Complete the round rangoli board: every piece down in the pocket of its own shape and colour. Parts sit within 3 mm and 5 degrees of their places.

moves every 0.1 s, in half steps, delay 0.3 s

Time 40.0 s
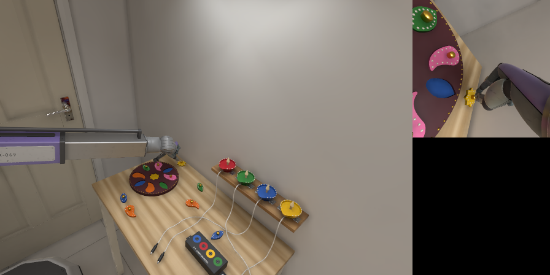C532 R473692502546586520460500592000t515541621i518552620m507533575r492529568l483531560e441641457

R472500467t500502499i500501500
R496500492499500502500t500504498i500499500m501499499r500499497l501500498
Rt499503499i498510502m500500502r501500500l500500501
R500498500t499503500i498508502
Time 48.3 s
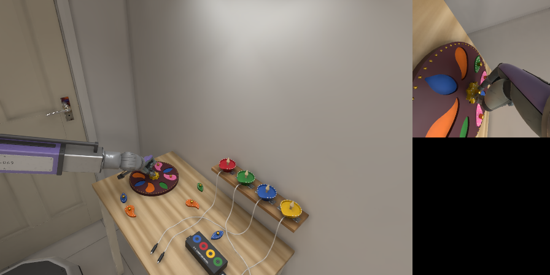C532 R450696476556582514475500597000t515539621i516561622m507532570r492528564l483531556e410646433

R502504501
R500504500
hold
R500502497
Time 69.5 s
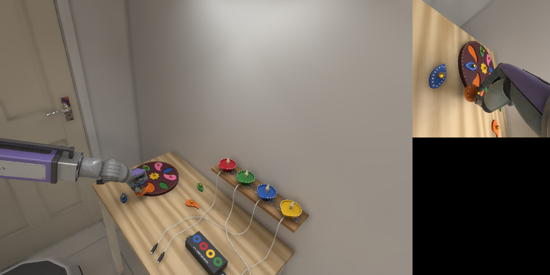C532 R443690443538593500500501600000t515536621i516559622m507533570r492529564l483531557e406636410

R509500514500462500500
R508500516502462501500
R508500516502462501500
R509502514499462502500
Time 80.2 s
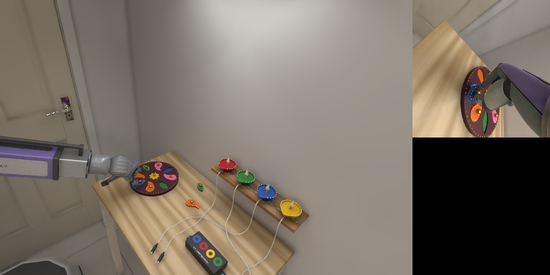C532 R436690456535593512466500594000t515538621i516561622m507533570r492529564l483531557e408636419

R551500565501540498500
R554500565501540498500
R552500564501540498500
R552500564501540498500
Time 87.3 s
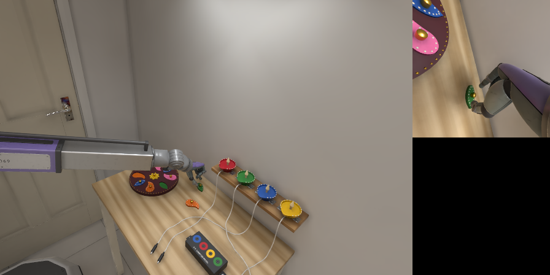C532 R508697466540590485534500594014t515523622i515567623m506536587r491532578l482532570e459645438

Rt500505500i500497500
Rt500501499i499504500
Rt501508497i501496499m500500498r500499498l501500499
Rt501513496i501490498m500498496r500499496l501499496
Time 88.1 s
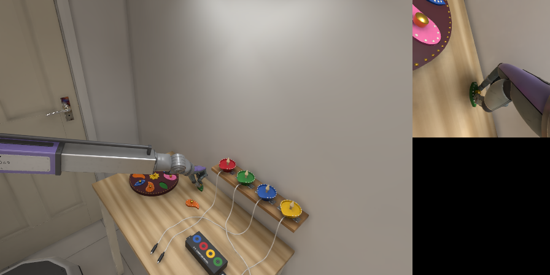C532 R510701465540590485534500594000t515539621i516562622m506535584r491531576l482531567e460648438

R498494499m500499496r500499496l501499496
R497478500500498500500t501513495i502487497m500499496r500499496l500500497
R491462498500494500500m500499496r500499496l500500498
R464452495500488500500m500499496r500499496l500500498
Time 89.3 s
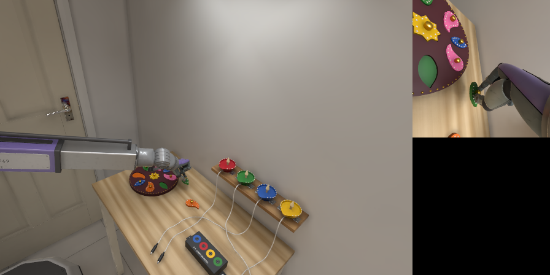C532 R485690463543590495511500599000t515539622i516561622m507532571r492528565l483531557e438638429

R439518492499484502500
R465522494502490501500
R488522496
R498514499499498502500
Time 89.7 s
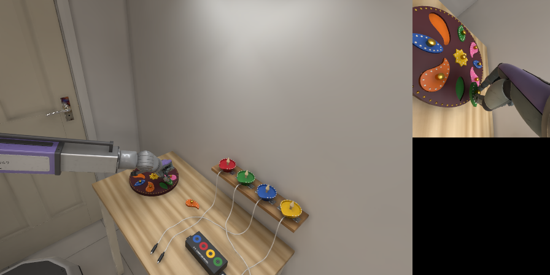C532 R467692462543590502495500600000t515538622i516561622m507532571r492528565l483531557e425640426

hold
hold
hold
hold
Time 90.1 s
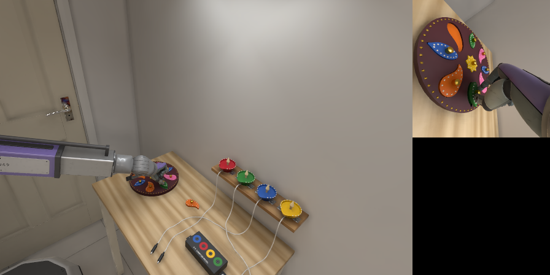C532 R464696461543590503492500600000t515538622i516561622m507532571r492528565l483531557e425642425

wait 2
R497500500502508501500
R497500500502516501500
R497500500
R499502502
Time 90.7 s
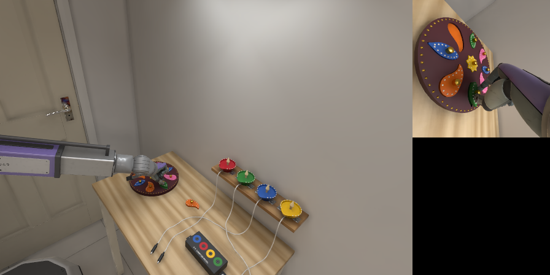C532 R464696461542591503494500600000t515538622i516561622m507532571r492528565l483531557e424642425

R500502500
R500502500
R501502498
R501504498t503516493i502488497r500501498
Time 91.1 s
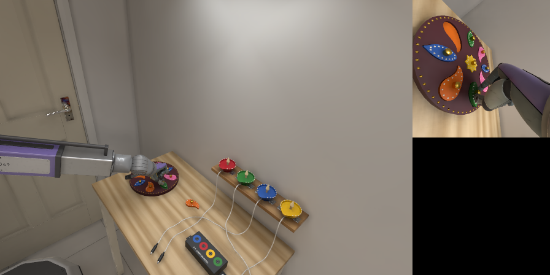C532 R464696462542591501499499600000t515538622i516561622m507532571r492528565l483531557e423643426

hold
R498502499
R498502499
hold
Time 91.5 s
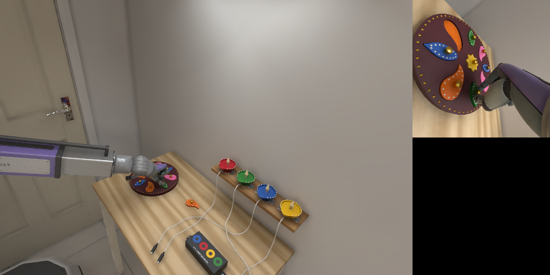C532 R464697461542591501499499600000t515539622i516561622m507532571r492529564l483531556e423644426

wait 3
Rt502508497i501494499r500500499
R498500499t501500500i499500500r500500501
R498502499t500499500i500501500r499500500
Rr500500499
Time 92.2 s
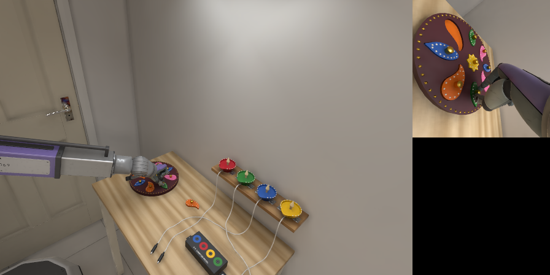C532 R464698461542591501499499600000t515539622i516561622m507532571r492529564l483531556e423644426

Rt500499500i500501500r500500499
R500498500i500501500
R500492500t500495500i499505501m500500501r500500501
R501482498t500488500i499508501m500501508r500500503l500500502
R504472495t500487500i499510501m500501506r499501509l500500509
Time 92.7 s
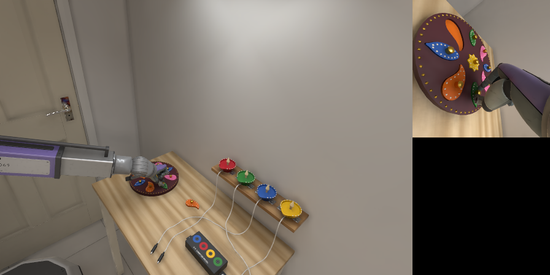C532 R464698461542591501499499600000t515537622i516563622m507532571r492529565l483531557e423644426

R514466488t500488500i500510500m500503511l500499508
R540474470500498500500i500505500r499501506l499501508
R564484450m500502507r500501503
R578492441500496503500r500501503l500502505
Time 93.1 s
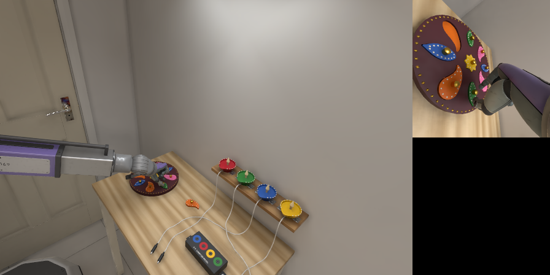C532 R465694461542591501499500600013t515525622i515572623m507533577r492529571l483531562e424640425

R581496438500496503500m500501503r500501503
R580498440499496502500
R577500443499496502500l500500502
R567502453
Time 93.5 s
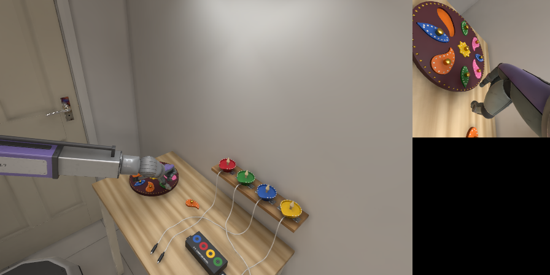C532 R478691451541591502496499600020t515520622i515575623m507536585r492531576l482532568e440639416

R553506462500498500500
R536508475
R521510485
R509504494
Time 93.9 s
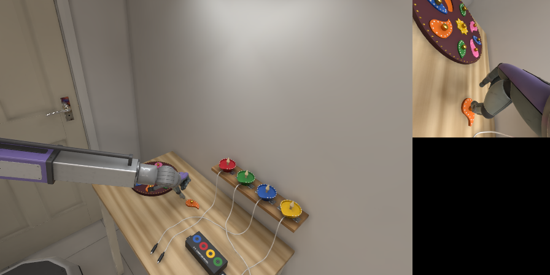C532 R493692440540592503494499600021t515520622i515575623m507536587r491531578l482532570e455640407

hold
hold
hold
hold
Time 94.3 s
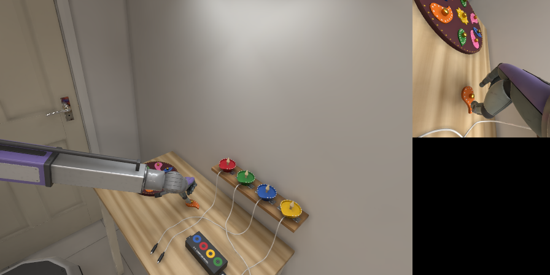C532 R498694437540592503493499600021t515520622i515575623m507536587r491531578l482532570e458641405

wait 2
R504512501t500504500i500494500
R510526500500498500500t500507500i500491500
R512528501t500510500i500488499
R510524500t500511500i500493499
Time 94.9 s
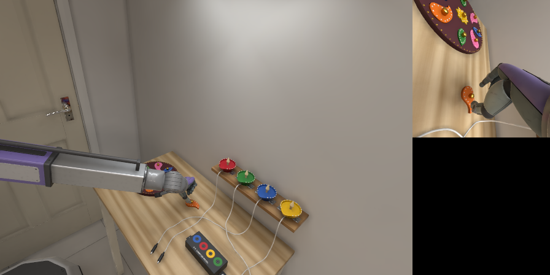C532 R498695437540592503494500600020t515521622i515574623m507536587r491531578l482532570e459642406

R506516499t500511500i501495499
R503508500t500504500i501495499
R500502500t500504500i500498500
R500500500
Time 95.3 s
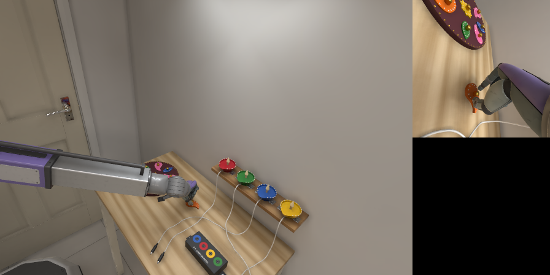C532 R500700437540592503493500600002t515533622i516563622m507536587r491531578l482532570e462647406

Rt500503498i499503500r500500499
Rt501507497i500497499m500499496r500499497l501500497
Rt502511495i502491497m500498496r500499496l502499496
Rt501507497i501492498m500498496r500499496
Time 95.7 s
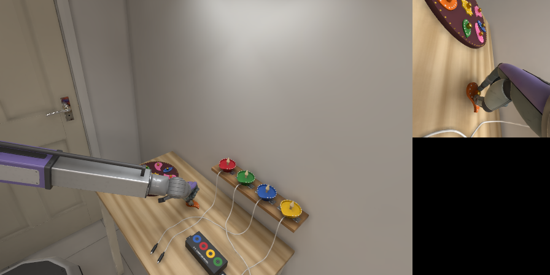C532 R501701437540592503493500600000t515536622i516562622m507536587r491531578l482532570e462647406

Rt500502500i500497500m500498496r500499496l502499496
Rt500501500m500498496r500499496l501499496
R497494500m500499496r500499496
R494474501t501505499i501494499m500499496r500499496l500500497
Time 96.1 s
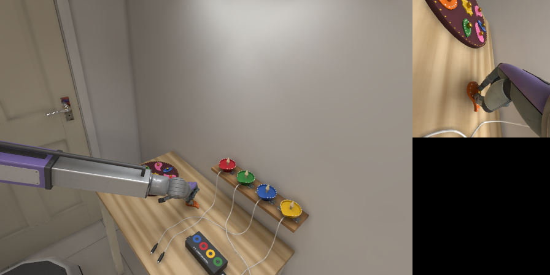C532 R501701438540592503493500600000t515538621i516562622m507534582r492530574l483531566e462647406

R485452506500498500500t501506499i501494499m500499496r500499496
R456448522500496500500t501507499m500500497r500500496
R423458540500492500500m500500497l501501499
R406474550500492500500t501508498
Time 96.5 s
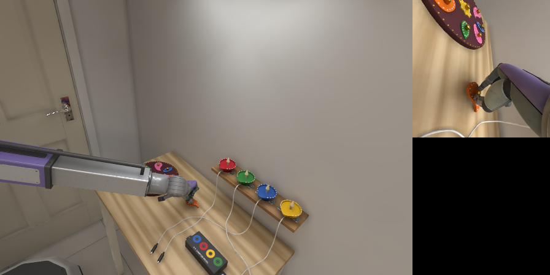C532 R500696438540592503492500600000t515537622i516561622m507533577r492529570l483530561e461643406

R399488552500492500500i501494498r500500497
R398498554500492500500t501510497i501492498m500500498r500500497l500500499
R399500552499490502500t501507497i501493498r500500497
R400498555500490503500t501506498
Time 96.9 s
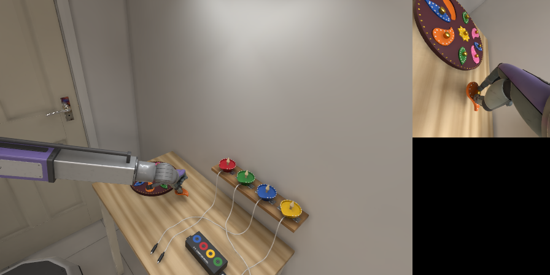C532 R482690448540591505487500599000t515538622i516561622m507533574r492529568l484531560e444638414

R401498553502492501500t501507498l501500501
R401498553502492501500t501509497i501491498r500501497l501500500
R399498552500492500500t501507498i501494499r500501498l501500501
R401500553500492500500i501493499
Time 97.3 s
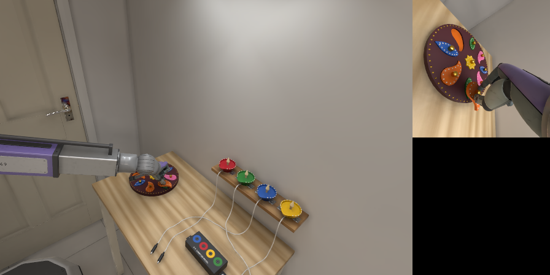C532 R461690460539592508481500598000t515538622i516561622m507533573r492529566l483531558e426637423

R401502553502490501500
R411508546502492501500
R428516536502494501500t502509497i501493498
R456524522t501507497i500495499r499500498
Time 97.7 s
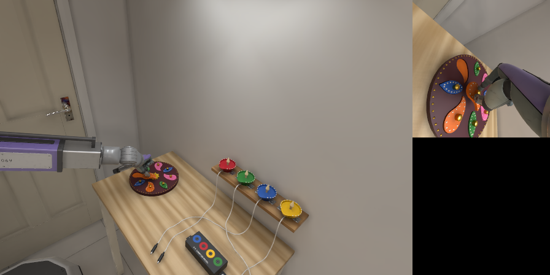C532 R439690472539592510475500597000t515537623i516561622m507533572r492530566l483531558e408637431

R483524510r499500499
R496516502500498500500i501494499m500500501
Rt501506498
Rl501500502
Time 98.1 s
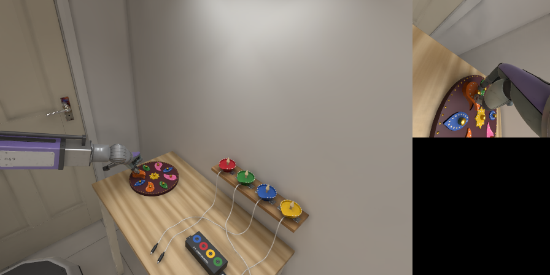C532 R429695477539592511472500596000t515538622i516562622m507533572r492529566l483531558e399640435

Rr500500499
hold
hold
hold
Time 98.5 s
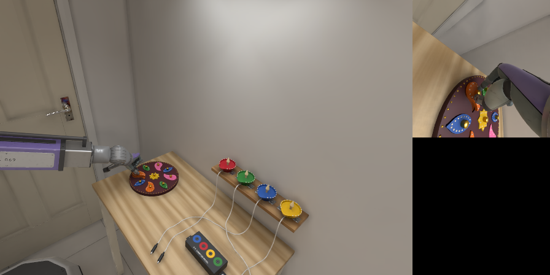C532 R429696477539592511472500596000t515537622i516561622m507533573r492529567l483531559e399641435

R502500497
hold
hold
R498498499
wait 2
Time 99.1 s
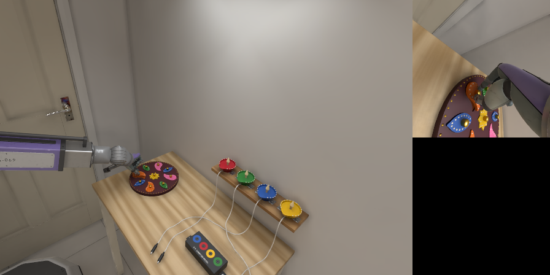C532 R429696477539592511472500596000t515537622i516561622m507533573r492529567l483531559e400641435

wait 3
R500498500500508500500
R499498502498516499500
R496500502497522498500
R497500500497520498500t502507498
R497498500498512499500
hold
